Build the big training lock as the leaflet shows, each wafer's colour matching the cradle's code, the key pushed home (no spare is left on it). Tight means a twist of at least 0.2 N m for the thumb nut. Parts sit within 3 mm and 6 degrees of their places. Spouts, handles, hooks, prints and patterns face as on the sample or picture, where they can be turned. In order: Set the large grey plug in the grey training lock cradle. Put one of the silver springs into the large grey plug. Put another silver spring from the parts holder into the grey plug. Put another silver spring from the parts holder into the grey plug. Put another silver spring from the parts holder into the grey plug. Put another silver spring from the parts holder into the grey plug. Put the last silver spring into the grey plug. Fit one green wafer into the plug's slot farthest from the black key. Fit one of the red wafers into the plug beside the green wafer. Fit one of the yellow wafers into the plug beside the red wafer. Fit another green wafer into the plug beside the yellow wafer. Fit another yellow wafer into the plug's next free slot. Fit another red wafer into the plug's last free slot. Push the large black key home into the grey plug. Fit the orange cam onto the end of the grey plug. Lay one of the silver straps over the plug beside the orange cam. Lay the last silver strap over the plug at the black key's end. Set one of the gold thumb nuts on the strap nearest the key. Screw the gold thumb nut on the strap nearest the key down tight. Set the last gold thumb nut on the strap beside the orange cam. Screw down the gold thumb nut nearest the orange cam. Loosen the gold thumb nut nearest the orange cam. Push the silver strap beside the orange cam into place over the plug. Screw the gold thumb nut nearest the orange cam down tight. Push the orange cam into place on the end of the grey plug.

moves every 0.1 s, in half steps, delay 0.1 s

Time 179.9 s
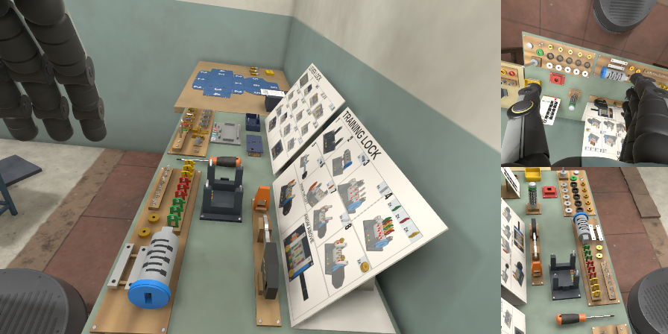C533 R463536292500600500479500598152t500408676i530590678m500590678r470590678e366420333

hold
Ri500503499r500503499
Ri500513494r500513494
Ri500520490r500520490
Ri500528483r500528483
Ri500522485r500522485
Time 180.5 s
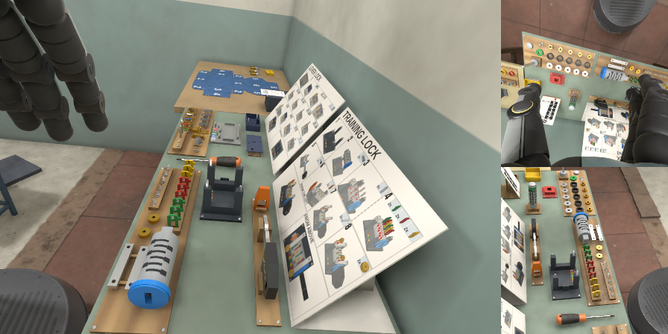C533 R463536292500600500479500598152t500408676i530610668m500590678r470610668e366420333

Ri500512491r500512491
Ri500506495r500506495
Ri500503497r500503497
hold
R501504506500496500500t500504500m500497500
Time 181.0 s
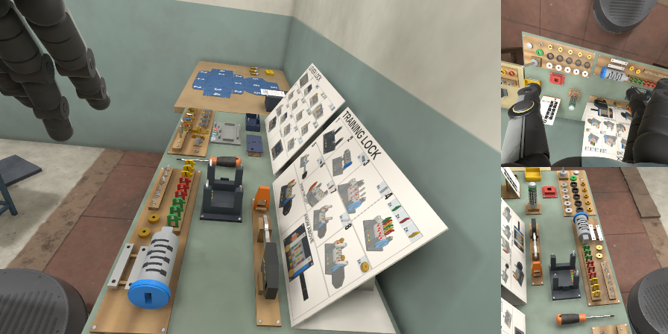C533 R463536292500600500479500598152t500407676i530623659m500590678r470623659e366420333

R503508514500492500500t500507500m500493500
R505518531503484501500t500510500m500490500
R508530548505472502500t500510499m500490499
R512542564505462502500t500510499m500490499
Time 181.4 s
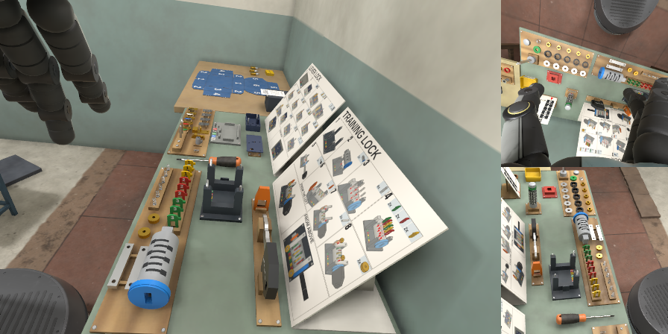C533 R464539297499600502469498595142t500416676i530621660m500581679r470621660e367420333

R516550577506456503500t500508500m500490500
R516554585507452505500t500507500m500490500
R516554585507450505500t500506500m500489500
R516554585507452505500t500507500m500489500
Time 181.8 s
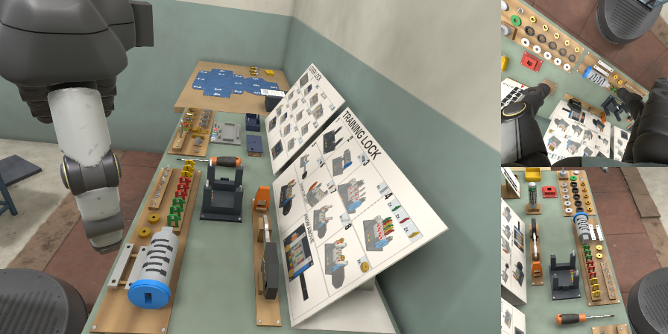C533 R467550314495600505439493579119t500426676i530621660m500568678r470621660e374423331

R516554585507452505500t500507500m500489500
R516562577506450506500t500508500m500489500
R513572563506450506500t500508500m500488500
R508584541504450507500t500509499m500495500
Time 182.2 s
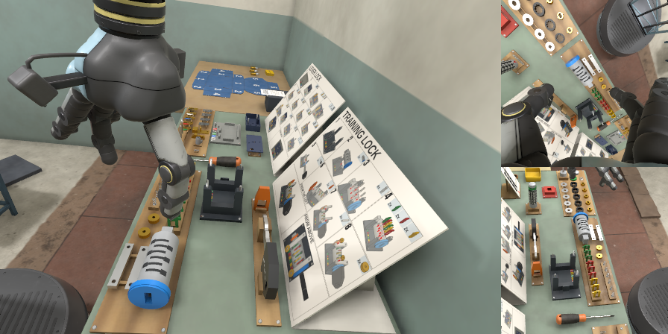C533 R470564332488599506415486550098t500433676i530621660m500555678r470621660e386429329

R505594518504450507500t500509499m500495500
R503598505504452507500t500509500m500496500
R501598502501454506500t500509500e565558456
R501590502500462504500t500509500e555562441
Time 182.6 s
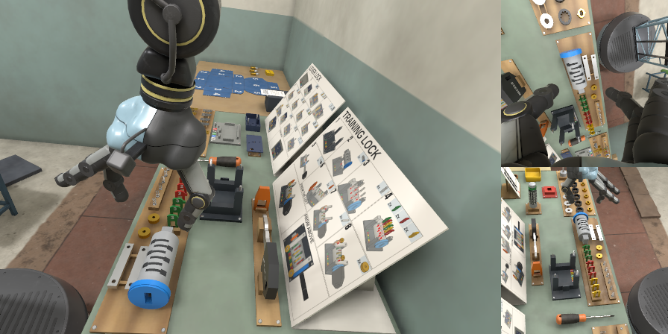C533 R471584336480598503403480515082t500443676i530621660m500548678r470621660e402440321

R499578498499472503500t500502500i500503497m500493499r500503497e541562437
R499558498501484502500t500507500i500499500m500484498r500499500e528550446
R498540501t500502500i500504496m500501500r500504496e518534466
R500522500t500503500i500505496r500505496e510516485
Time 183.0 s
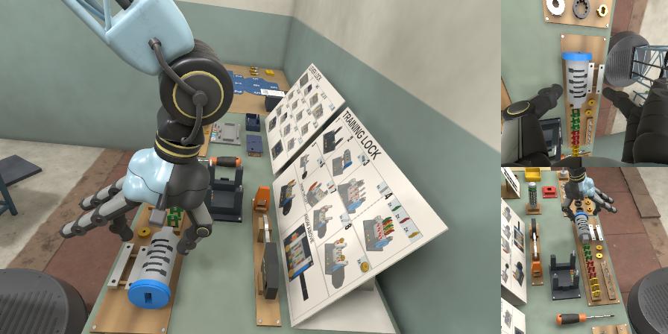C533 R471599336477597500403477496065t500450676i530618663m500538677r470618663e409452310

Ri500509492r500509492e503504496
Ri500505496r500505496
Ri500502498r500502498
hold
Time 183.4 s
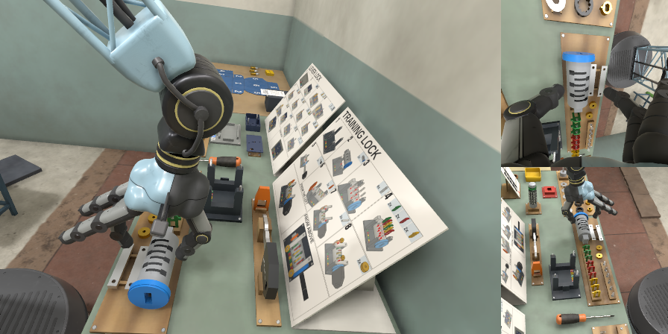C533 R471601336477597500403477497072t500451676i530625657m500546678r470625657e409452309

hold
Ri500502498r500502498
Ri500503497r500503497
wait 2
R501514502
R501530502
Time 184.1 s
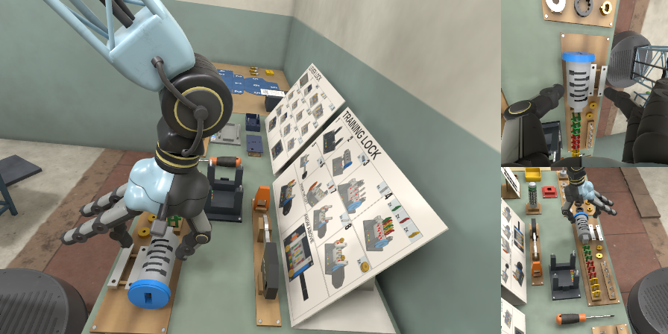C533 R471602336477597500403477497072t500451676i530622659m500547678r470622659e410453309

R503544501
R503548501
R500542500
R500530500499500498500t500502500i500502498m500498500r500502498
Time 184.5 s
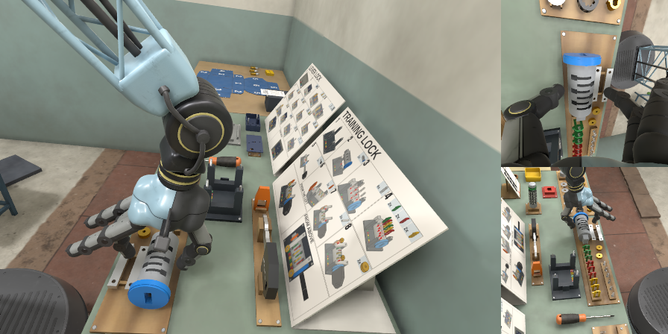C533 R472611336477597500403477497072t500451676i530622659m500547678r470622659e415458308

R500516500t500505500m500495500
R500506500t500509500m500491500
Rt500511500i500503497m500489500r500503497
Rt500512500m500489500
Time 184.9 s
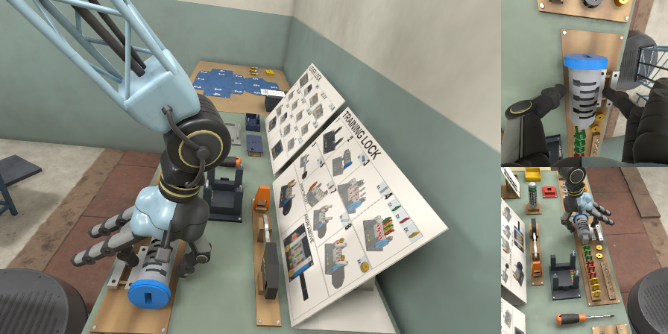C533 R472614336478597499403478497061t500456676i530621660m500541678r470621660e416459308

Rt500506499i500502498m500492499r500502498
Rt500512497i500499500m500482495r500499500
Rt500518495i500496504m500471491r500496504
Ri500494505m500473491r500494505
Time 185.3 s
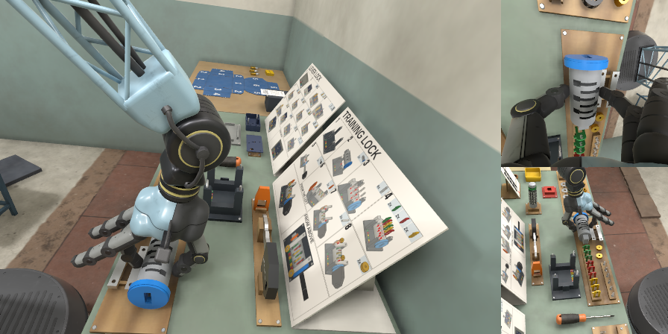C533 R472614336478597499403478497049t500462676i530618663m500534678r470618663e416459308

R500496500t500519495i500494504m500472491r500494505
R500484500i500494504m500474492r500494504
R500468500t500518495i500494504r500495504
R501440502t500517496i500493505m500475493r500495503
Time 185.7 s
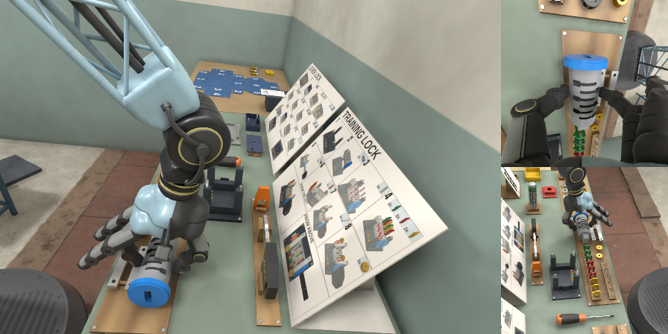C533 R472611336478598499403478497048t500463676i530610669m500534677r470610669e414458309

R501420506i500493504r500494503
R510426527i500496502m500476493r500496503
R519446549i500500499r500495503
R533466575i500497501
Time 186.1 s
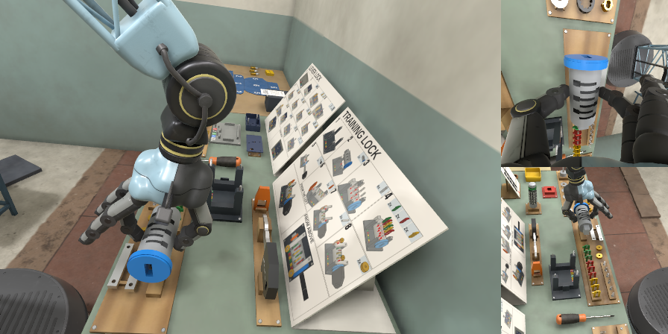C533 R474597341478598499402478497048t500463676i530604672m500534678r470606672e409450313

R539476590t500516496i500495503r500502499
R542478600i500493504m500477493
R543478602
R541478603
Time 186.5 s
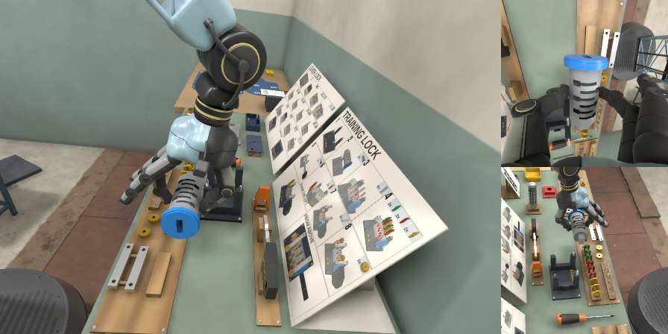C533 R483592362478597499403478497048t500463676i530598675m500534678r470605672e417453323

R541478603i500499500
R543480602i500499500
R541480598
R536484585i500498501
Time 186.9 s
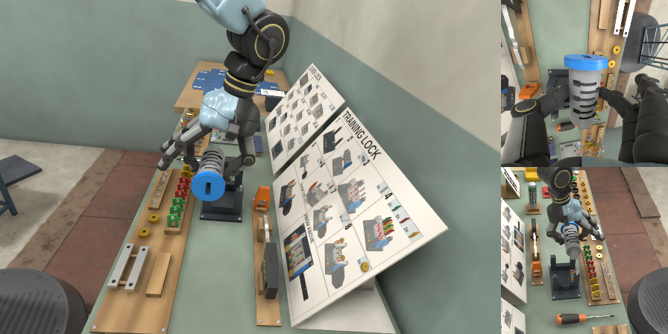C533 R492587384477597499403477497048t500463676i530596676m500534678r470606672e424457334

R529494571
R519518544
R510542522
R503546505
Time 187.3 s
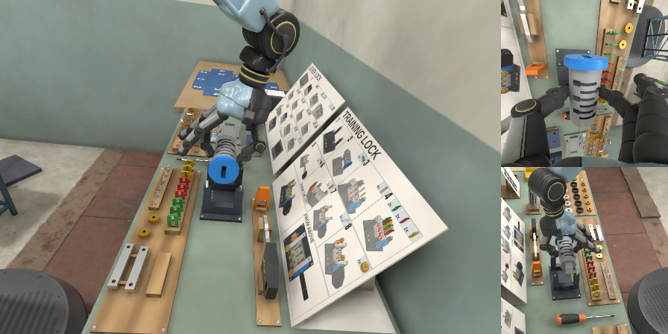C533 R497591395477597499403477497048t500463676i530595677m500534678r470606672e430463341

R500534500
R500516500
hold
R500498500
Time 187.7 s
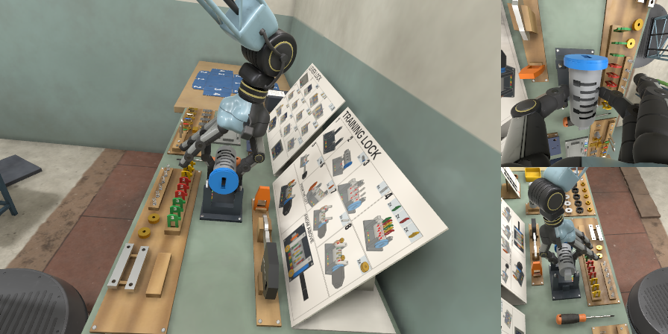C533 R497596395478597499403478497048t500463676i530595677m500534678r470606672e432465341

hold
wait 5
R500506500
R502516499
R502526499
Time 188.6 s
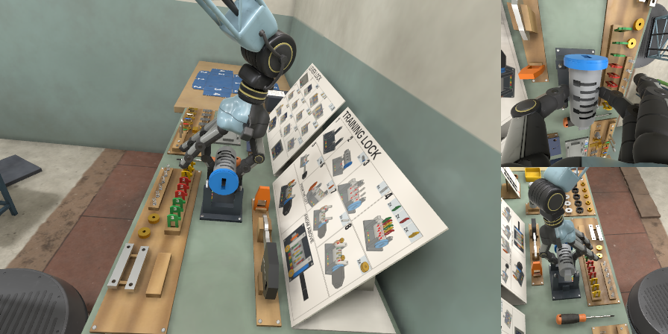C533 R497598395478597499403478497048t500463676i530595677m500534678r470606672e433466341

R501530497
R501532497
R502532499499500498500
R500532500
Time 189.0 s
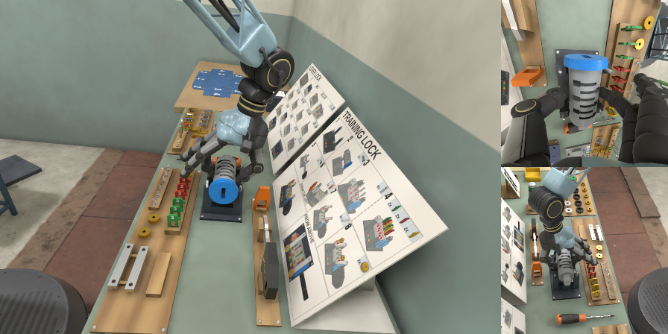C533 R497606395478598499403478497048t500463676i530595677m500534678r470606672e436470341

R498526501
R500520500500500500500
R500514500
hold
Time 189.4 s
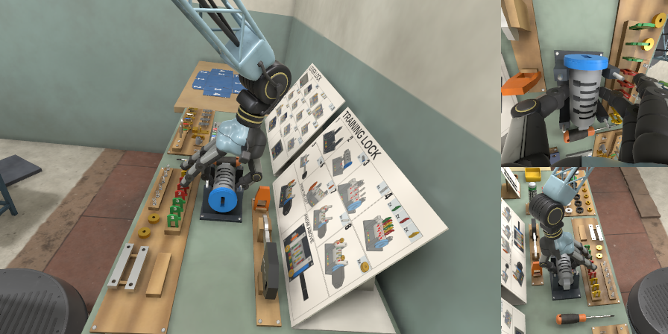C533 R497611395478598499403478497048t500463676i530595677m500534678r470606672e437473342

hold
hold
hold
R500500500t500508498m500488497r500501499
Rt500501500m500499500r500501500
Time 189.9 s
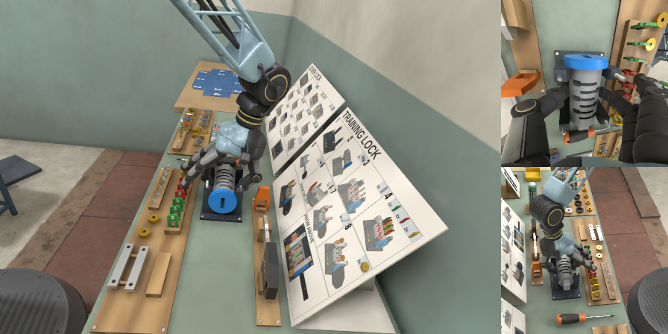C533 R497611395478598499402478497049t500462676i530595677m500534678r470605672e437473342

Rt500499500m500501500
Rr500501499
Rt500499500m500501500
Rt500499500r500499501
Rt500495500i500502499m500505500
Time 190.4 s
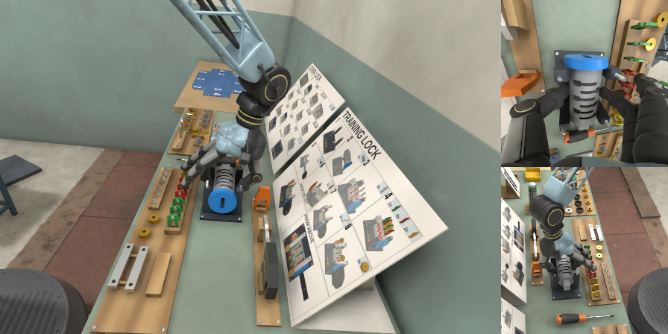C533 R497611395478598499403478497053t500461676i530595677m500537678r470606671e437473342

Rt500490500i500516491m500509500r500510493
Rt500492500i500517491m500508500r500513490
Rt500496500i500516490m500504500r500510492
Ri500515489
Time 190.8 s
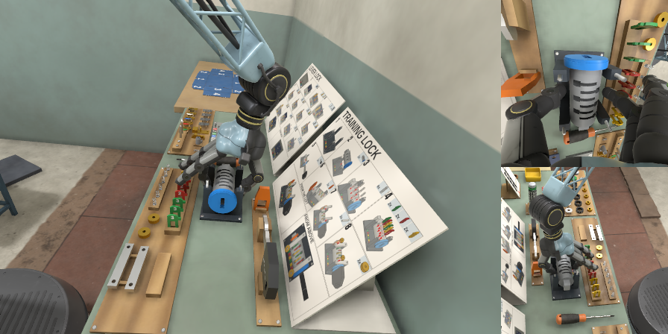C533 R497611395478598499403478497068t500453676i530611668m500544678r470613667e437473342

Ri500512491r500513489
Ri500510492
hold
Rr500505496
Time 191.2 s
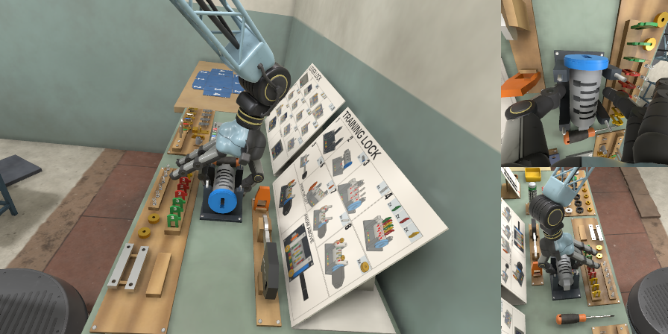C533 R497611395478598499403478497068t500453676i530623658m500544678r470621660e437473342

Rr500505496
R500492500r500503497
R500478500
R500458500500502500500r500502498
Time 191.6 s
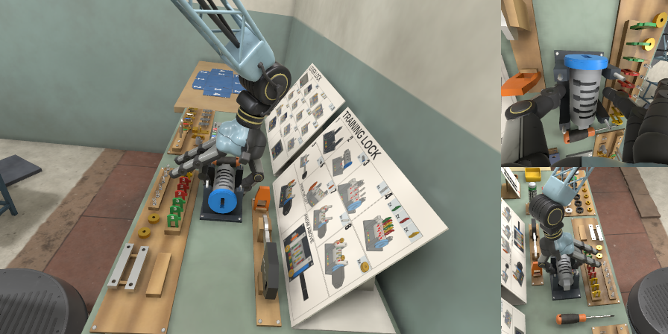C533 R497609395478598499403478497068t500453676i530624658m500544678r470623659e437472342

R498434501500504500500
R493430499499510498500t500504500m500497500r500503498
R483446493500518496500t500507500m500493500
R462470488500524496500t500510500m500490500
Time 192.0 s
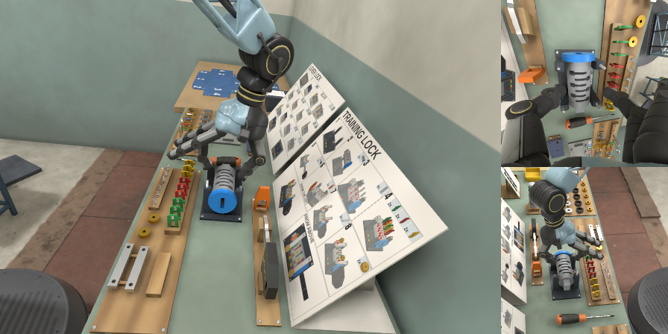C533 R495596395480598500402480505063t500456676i530624657m500542678r470624658e430463341

R433486481500530496500t500511500m500489500
R410496476500534496500t500512500m500488500
R398496471499538494500t500512500m500488500
R395498472499540494500t500512500m500488500
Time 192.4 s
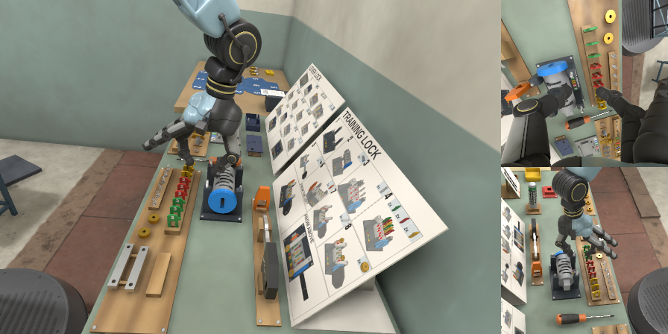C533 R478594390485599504406485530036t500468676i530624657m500528678r470624657e417448339

R393498473499540494500t500503499m500496499r500500501
R407510475497538495500t500510497i500497503m500486495r500495504
R431528480495536496500t500502500i500501499m500498500r500499500
R459552490496534497500t500501500i500501499
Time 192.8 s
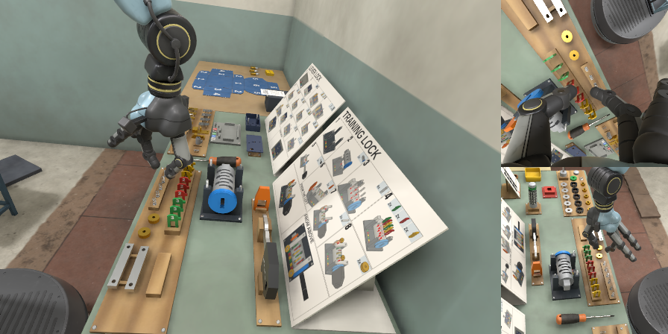C533 R458597385492600505418490557016t500477674i530623659m500516675r470619662e404437342

R482570496496532497500t500506499i500499501m500492498r500503498
R495570498498526496500t500499501i500501499m500502501r500506495
R498552501498516496500t500500501m500500501
R500528500t500499501m500506502
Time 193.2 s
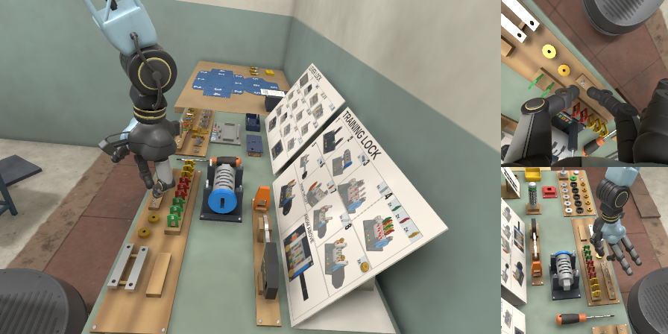C533 R456611384495600505431493572016t500478675i530623658m500517677r470623658e411441348

Ri500502498m500503501
hold
hold
hold
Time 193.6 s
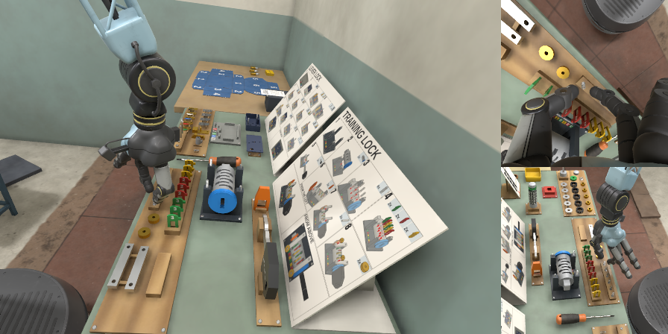C533 R456612384496600505431494572019t500478676i530623659m500520678r470624657e412442348

hold
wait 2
R500510500
R498518501
R498520501
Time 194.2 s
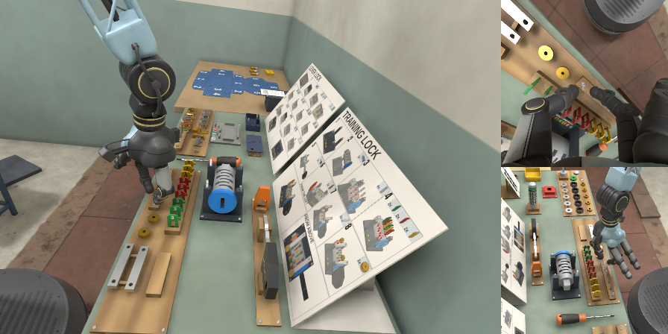C533 R456614384496600505431494572019t500478676i530623659m500520678r470624657e413443349

R500518500t500501500i500502498m500498500
R500512500t500504500m500495500
hold
R500500500t500504500m500495500
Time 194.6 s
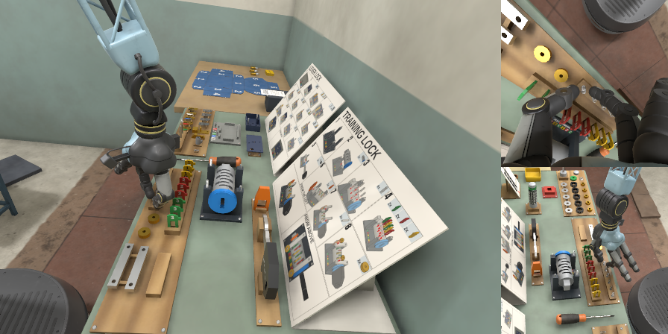C533 R455617384496600505431494572013t500480676i530622660m500516678r470624657e415445350

Rt500504500m500495500
Rt500504500m500495500
Rt500504500m500495500
Rt500500499m500498499
